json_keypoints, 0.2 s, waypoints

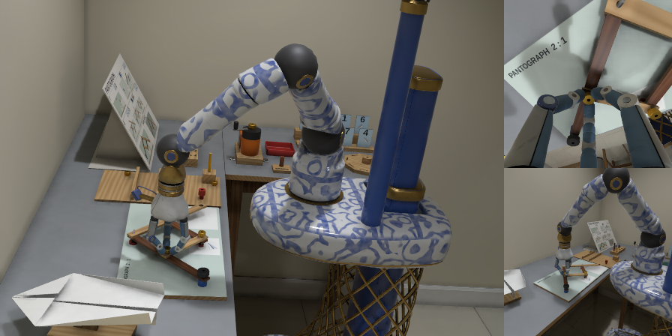R 441 215 56, 0 -1 -100, -85 -53 0, 12, tips 0 -13 146, 14 5 146, -11 9 146. Base. Camera 420 1538 862, -11 -91 -40, -99 7 10
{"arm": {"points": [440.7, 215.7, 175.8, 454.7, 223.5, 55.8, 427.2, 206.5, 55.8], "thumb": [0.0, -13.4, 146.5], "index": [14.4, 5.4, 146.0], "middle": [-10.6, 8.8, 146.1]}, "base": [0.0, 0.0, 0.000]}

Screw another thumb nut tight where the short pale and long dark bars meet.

{"arm": {"points": [440.7, 213.8, 176.5, 450.0, 217.0, 56.5, 431.6, 209.2, 56.5], "thumb": [0.0, 4.3, 136.8], "index": [-8.7, -1.4, 133.0], "middle": [7.2, -8.6, 132.1]}, "base": [0.1, -0.1, 0.000]}
